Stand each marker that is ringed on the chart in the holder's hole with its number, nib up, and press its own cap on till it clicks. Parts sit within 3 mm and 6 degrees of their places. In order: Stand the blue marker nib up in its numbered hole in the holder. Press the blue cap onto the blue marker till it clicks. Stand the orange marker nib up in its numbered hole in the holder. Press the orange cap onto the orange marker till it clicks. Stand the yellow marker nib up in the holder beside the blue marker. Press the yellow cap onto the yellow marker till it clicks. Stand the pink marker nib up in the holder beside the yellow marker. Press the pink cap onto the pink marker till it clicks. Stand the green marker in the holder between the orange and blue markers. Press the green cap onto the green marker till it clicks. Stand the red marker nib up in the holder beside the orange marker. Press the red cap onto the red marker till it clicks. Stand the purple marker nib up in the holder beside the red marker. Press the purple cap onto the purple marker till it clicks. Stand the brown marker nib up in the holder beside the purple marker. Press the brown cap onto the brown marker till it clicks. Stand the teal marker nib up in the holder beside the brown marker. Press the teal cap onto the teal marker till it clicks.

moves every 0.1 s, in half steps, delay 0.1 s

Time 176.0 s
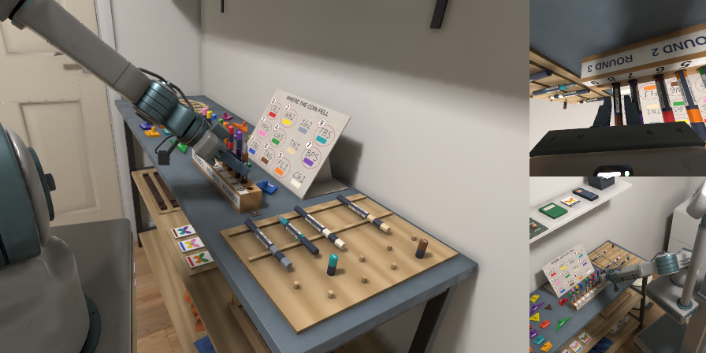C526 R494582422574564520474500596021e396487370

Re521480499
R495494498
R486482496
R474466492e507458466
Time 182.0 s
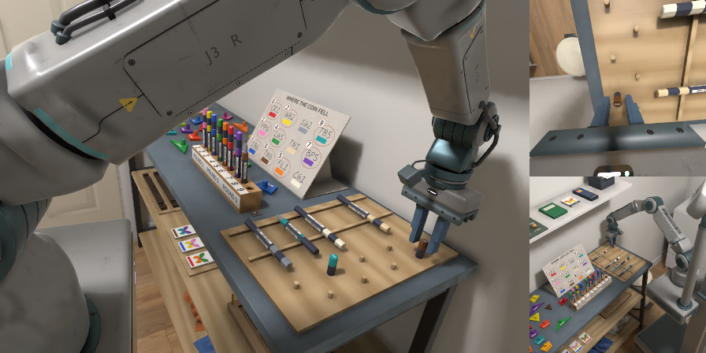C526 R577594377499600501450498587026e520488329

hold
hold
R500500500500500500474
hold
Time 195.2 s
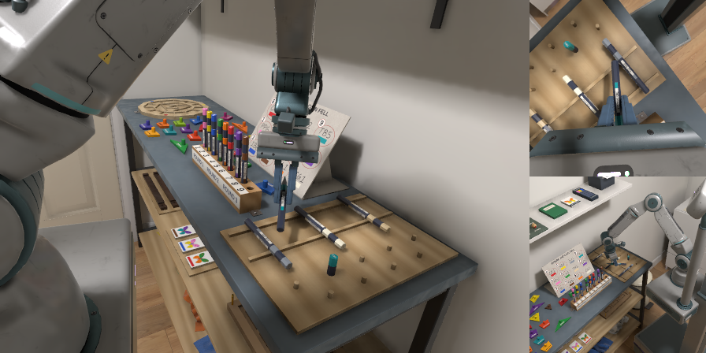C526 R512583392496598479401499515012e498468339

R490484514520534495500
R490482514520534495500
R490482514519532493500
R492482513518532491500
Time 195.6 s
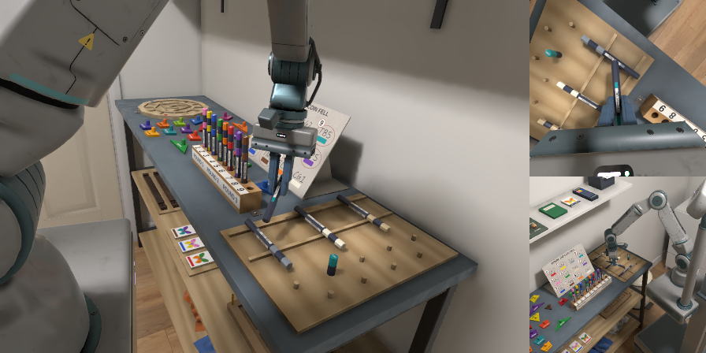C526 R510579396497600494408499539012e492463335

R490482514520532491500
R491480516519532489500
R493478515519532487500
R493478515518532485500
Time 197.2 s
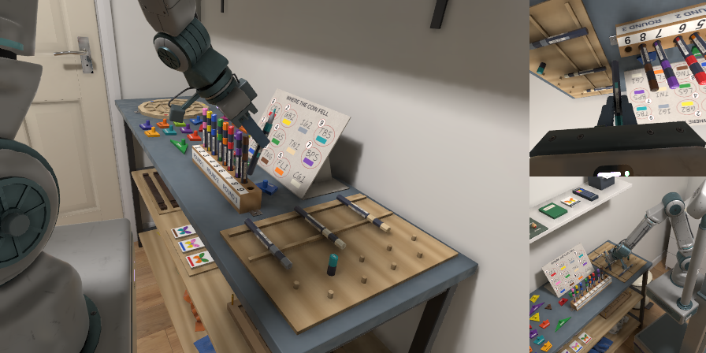C526 R501561410565572524465500594012e452451341

R488520521513512466500
R489524517512510468500
R489524512508508476500
R491522510505504483500
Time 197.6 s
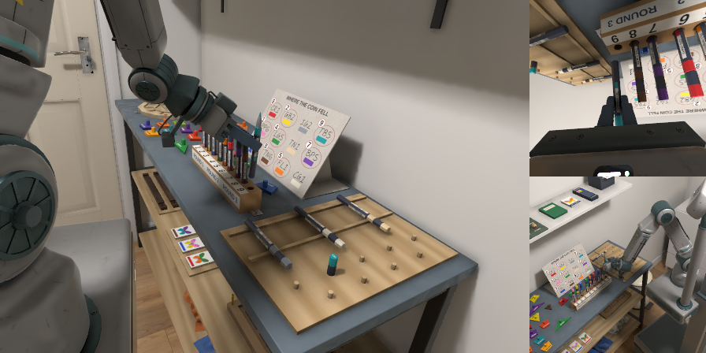C526 R499566414581554523472500596012e448458355

R492518507503502490500
R495512504
R499506503
R500502500
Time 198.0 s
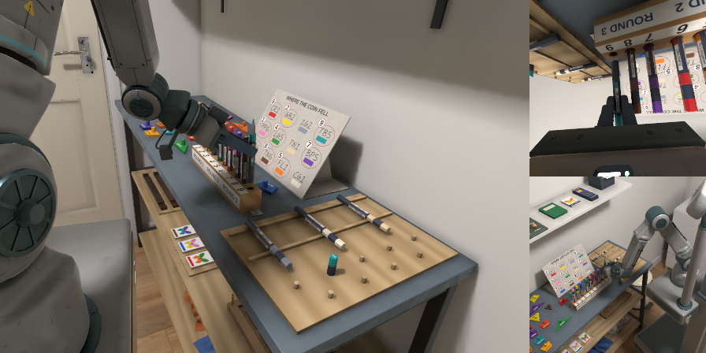C526 R497568415584550523473500596012e447461360

hold
hold
R501506497
R501514497
R502514499
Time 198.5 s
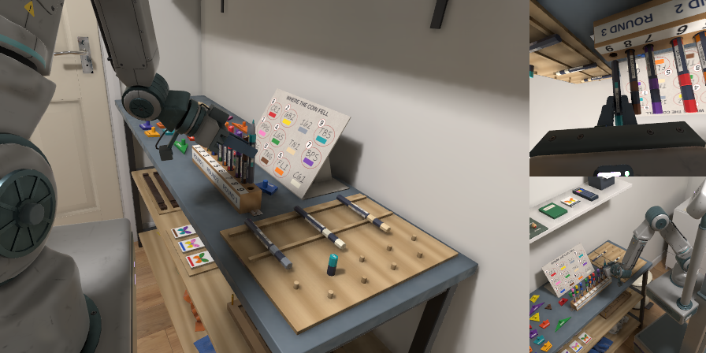C526 R497569415583550523473500596012e447462361

R500512500
R500512500
R500514500
R500522500
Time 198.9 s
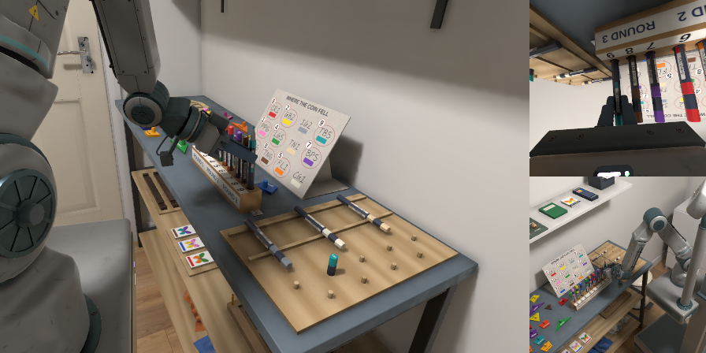C526 R498572415583550523473500596012e447463364

R500528500
R500532500
R500530500
R500524500
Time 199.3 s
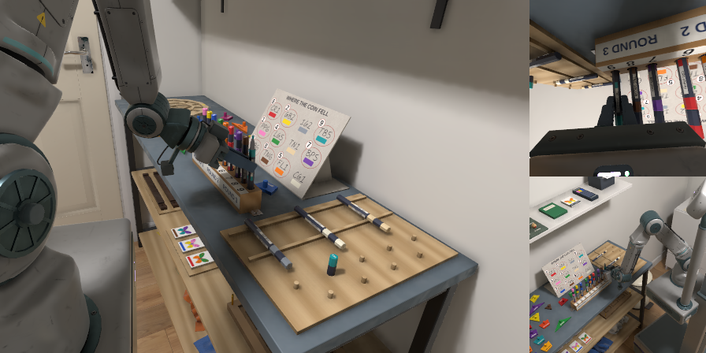C526 R498578415583550523473500596012e448468369

R500516500
R500510500
hold
hold
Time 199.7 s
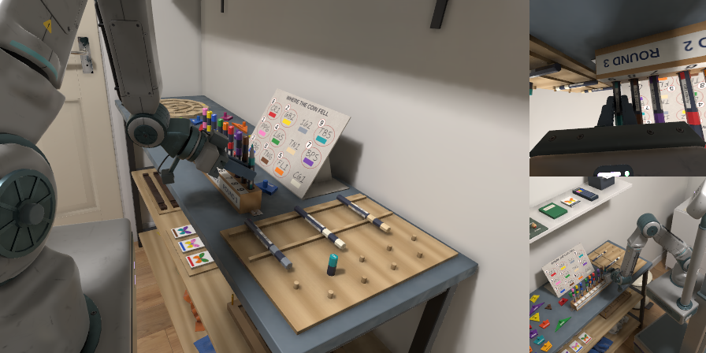C526 R498582415583550523473500596012e448469371

R500500500501500502510
R500500500501500502509
R499498498500500500500
R490488495
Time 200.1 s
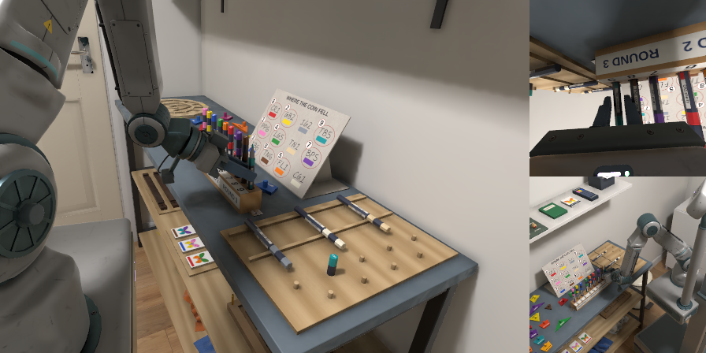C526 R497582415583551523473500596021e448469370

R476478493
R462462488
R455454486
R469470490
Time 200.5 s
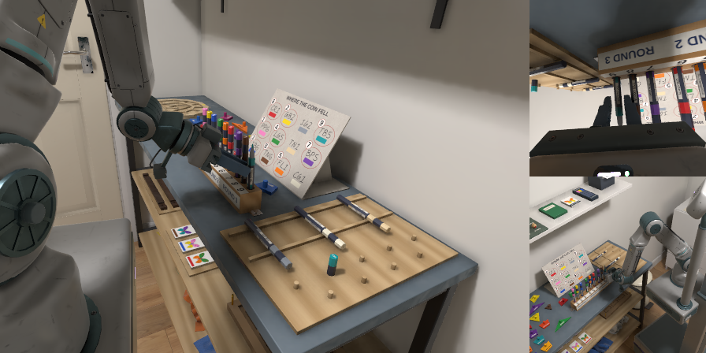C526 R491575413583550523473500596021e445464364

R489490498
hold
hold
R502494482498502505505
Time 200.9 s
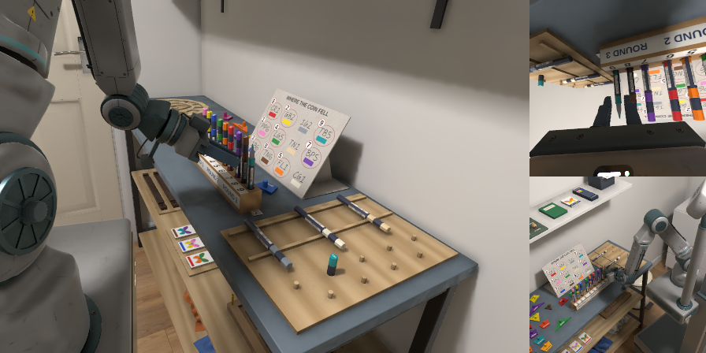C526 R489573413583550523473500596021e444463363

R506488468496504514500
R510486461495504523500
R509490459492506530500
R511494460491506535500
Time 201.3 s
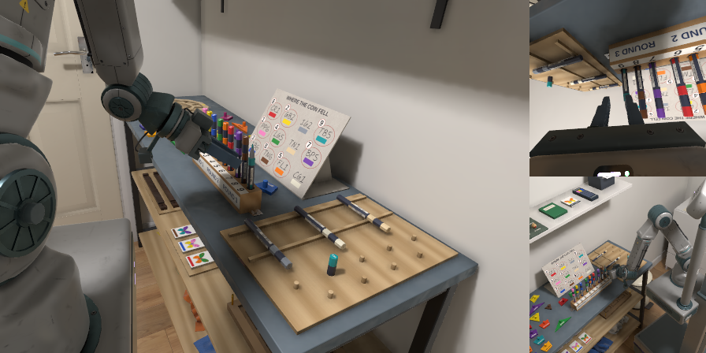C526 R490571406577561519476500597026e448456352

R514496461491506535500
R516498461493506534500
R518500462494506536500
R523504462494504536500
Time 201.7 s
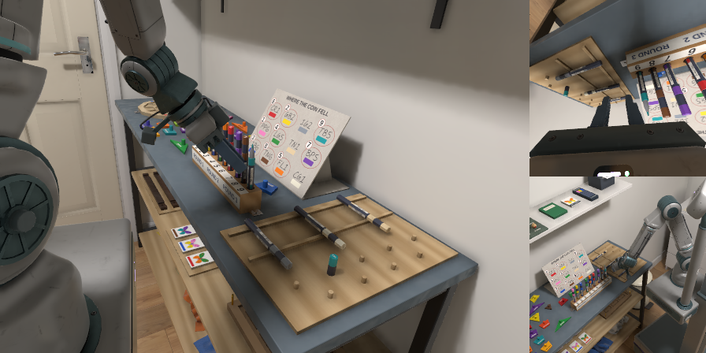C526 R493570398559580512480500598026e452450339

R527506463494504536500
R530508464491504535500
R532510463493502534500
R537514461494500536500
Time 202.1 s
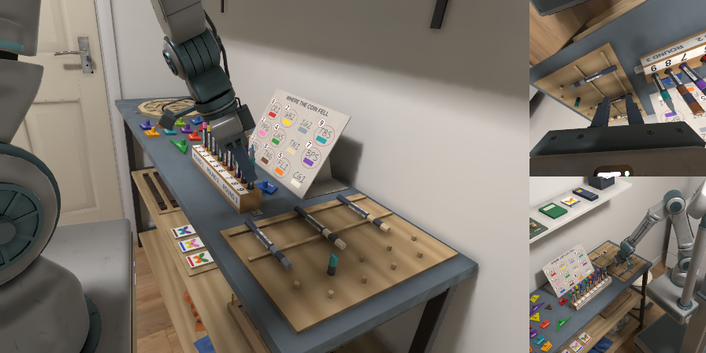C526 R499571390536593506483500599026e459449333

R546516461494498536500
R554522456494492536500
R563524450492488532500
R572524445494482525500
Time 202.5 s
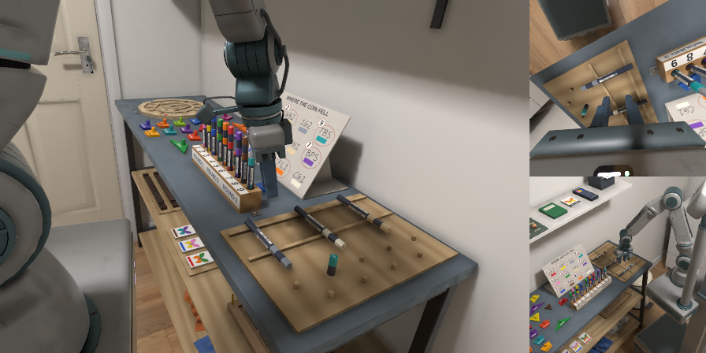C526 R509575381510599503480499598026e474452329

R575524442496476518500
R577520437497472510500e567522468
R576518437499470503500e556520466
R561528449500472500500
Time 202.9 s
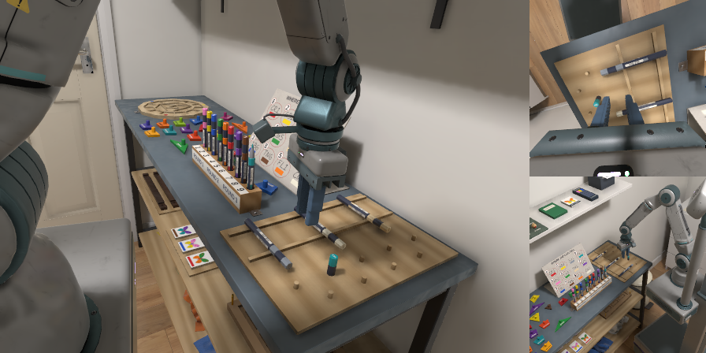C526 R526580368498600501463499593026e488456322

R539538465499478498500
R519534483499486498500
R506524494501494497500
R501514497
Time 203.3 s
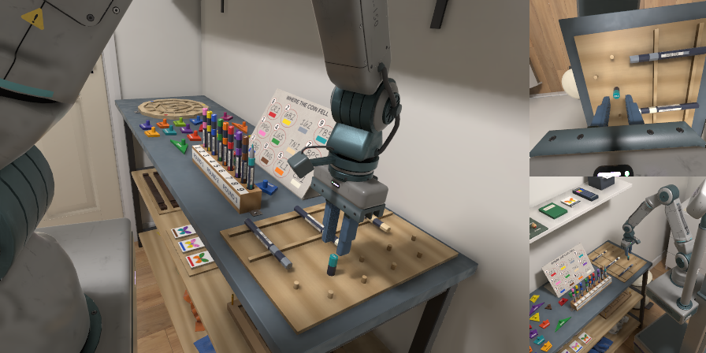C526 R533587362499600501450498587026e495460321

R500508500
hold
hold
R499498498
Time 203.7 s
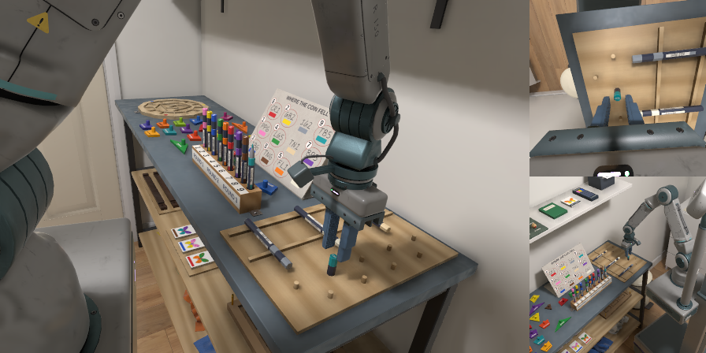C526 R533588362500600501450499587026e495460322

hold
R500502500
R500514500
R500526500
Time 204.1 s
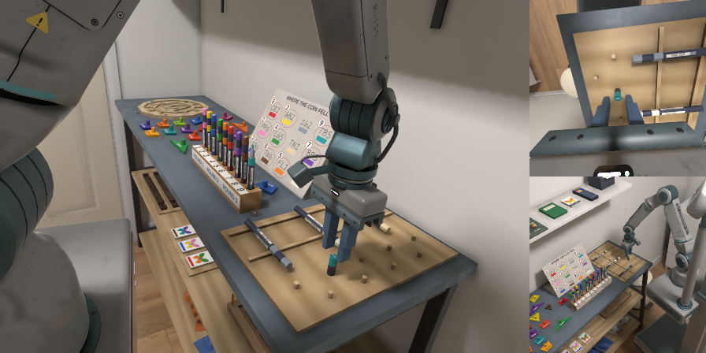C526 R533589362500600501450499587026e496461322

R500528500
R500522500
R500516500
R500512500
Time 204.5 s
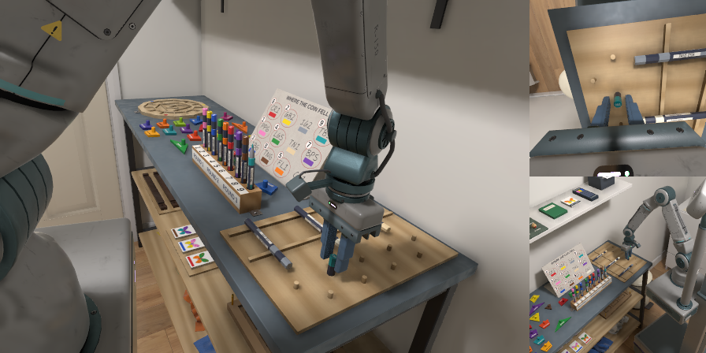C526 R533595362500600501450499587026e499464324

hold
hold
R500500500500500500474
hold
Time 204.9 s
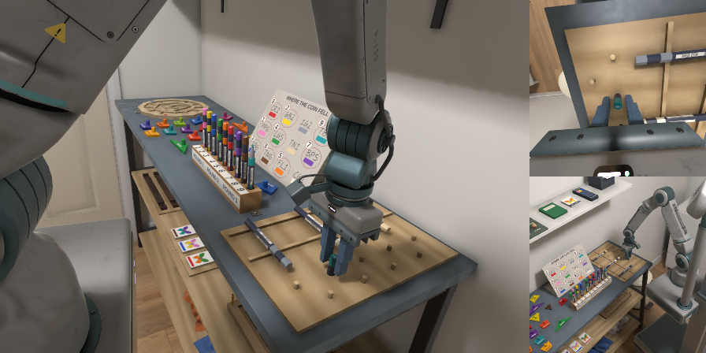C526 R533595362500600501450499587024e499464324

hold
hold
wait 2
R500478500
R497454503
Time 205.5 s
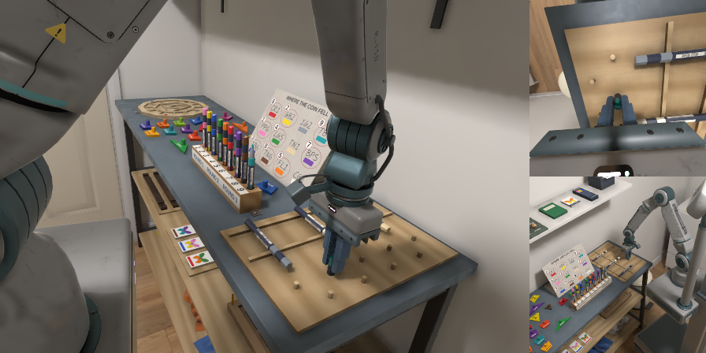C526 R533594362500600501450499587013e498463324

R483438523
R467434545
R457438564
R451444570
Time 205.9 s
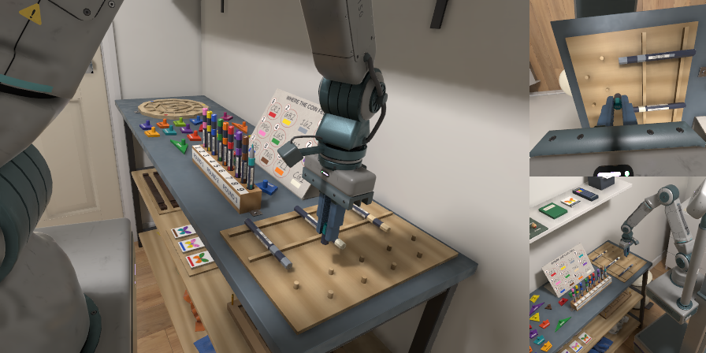C526 R527580370500600501450499587013e488457324

R449448573
R451448572
R449448573
R450446575
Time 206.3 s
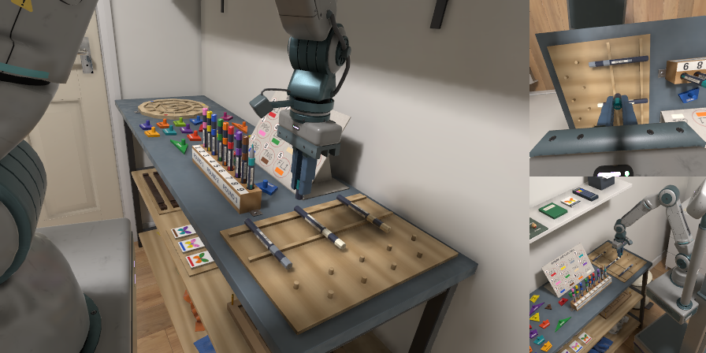C526 R516569386500600501450499587013e480454328

R450448575
R450448575
R449450573
R451454572
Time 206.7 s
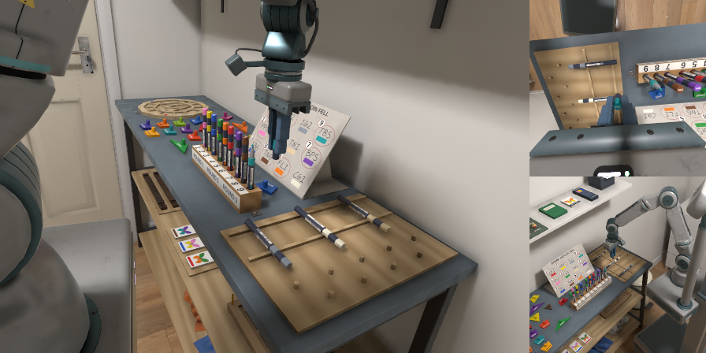C526 R505557402499600501450499587013e475453332

R455476565
R462500556
R475512538
R486514522e512512515
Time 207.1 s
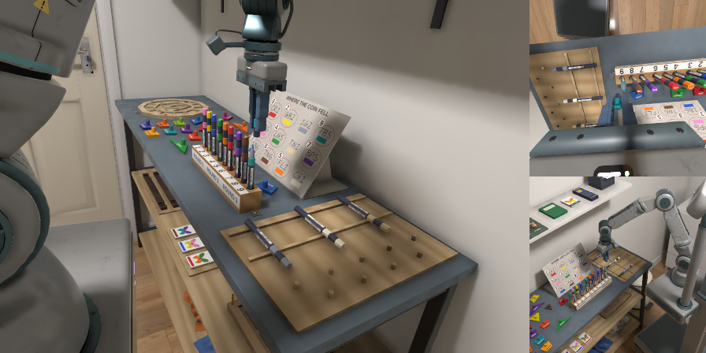C526 R497555414499600501450499587013e475455339

R494510508
hold
R498500501
hold
